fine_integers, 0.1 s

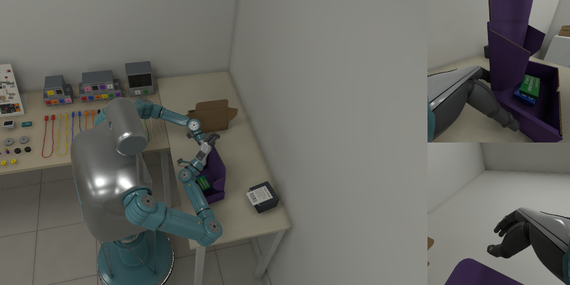R 498 27 1115, 85 48 -22, 25 0 97, 33, tips 15 23 125, 22 70 126, 4 71 125. L 481 77 860, -42 -51 -75, -77 64 1, 96, tips 15 12 123, 21 -106 124, 4 -107 126. Base. Camera -21 -885 2387, 31 55 -78, 90 -42 6
49756,2688,111548,11650,17337,14993,3282,1496,2269,12472,2155,7024,12560,419,7079,12523,48137,7654,85952,10522,-22214,3900,9600,1531,1244,12293,2102,-10572,12412,417,-10655,12569,0,0,0

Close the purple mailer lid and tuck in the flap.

50100,2626,111229,11775,17421,14953,3285,1486,2281,12470,2158,7019,12562,416,7082,12519,47984,7559,85952,10522,-22214,3900,9600,1557,1181,12278,2093,-10584,12461,422,-10677,12566,3,8,-1
